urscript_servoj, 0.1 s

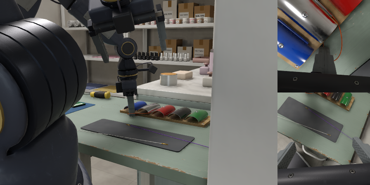R joints 53 -47 66 134 59 46 101, 325 -30 249, 50 39 -77, 77 -60 20, 110. L joints 19 42 14 96 -41 43 -11, 514 265 14, 7 -4 -100, -52 -85 -1, 0. Torso joints 535. Base. Camera 10 -495 279, 56 80 -21, 82 -58 -1
servoj([0.9182, -0.8242, 1.1600, 2.3462, 1.0282, 0.8038, 1.7589]) # right
rq_move(0) # right
servoj([0.3318, 0.7319, 0.2529, 1.6669, -0.7088, 0.7582, -0.1887]) # left
rq_move(255) # left
set_torso([0.535])
set_base([0.000, 0.000, 0.0000])

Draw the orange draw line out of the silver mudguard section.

servoj([0.9110, -0.8292, 1.1566, 2.3491, 1.0283, 0.8051, 1.7621]) # right
servoj([0.2963, 0.7206, 0.2019, 1.6869, -0.6872, 0.8106, -0.0611]) # left
set_base([0.000, 0.000, 0.0004])
